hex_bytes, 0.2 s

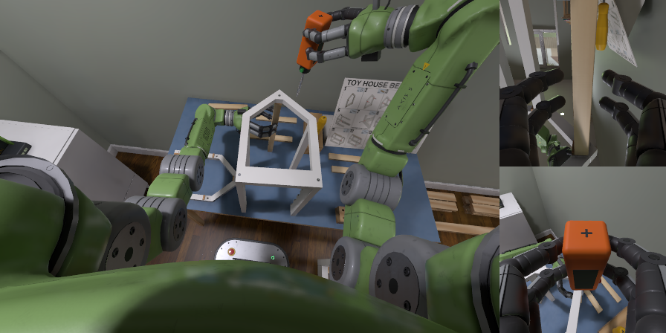R 146 273 454, -67 45 59, 65 -3 76, 34, tips 19 -22 144, 18 28 147, -18 27 146, -18 -23 143. L 89 602 481, 100 1 -9, 9 -1 100, 42, tips 18 29 147, 18 -29 146, -18 -30 147, -18 29 147. Base. Camera 813, 0 90 44, 100 0 0

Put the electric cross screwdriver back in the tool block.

8AB7E67947CF81385FD8A800800800800800800800800800800800800804805751800800800A98800800800800800800800800800800800800800800800
